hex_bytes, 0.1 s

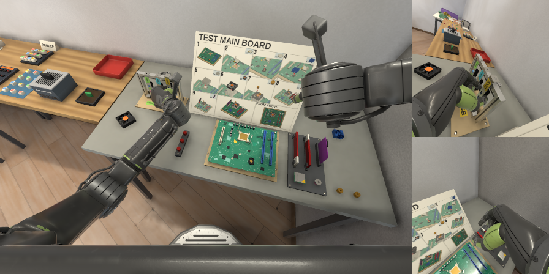R 245 314 326, -9 82 56, 97 -5 23, 19, tips 15 23 125, 15 70 125, 6 44 74, -10 40 66, -21 39 60. L -148 501 571, 20 47 86, 97 3 -24, 3, tips 16 -33 124, 16 -58 125, 7 -45 63, -10 -43 56, -22 -42 51. Base. Head 0 56. Camera 587, 0 83 56, 100 0 0

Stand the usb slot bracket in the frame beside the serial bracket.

800800800800800800CE18008008008008008008008008008008008008008008007E97FF80D800800800FFF800800800800800800800800800800800800800800800800800800800800
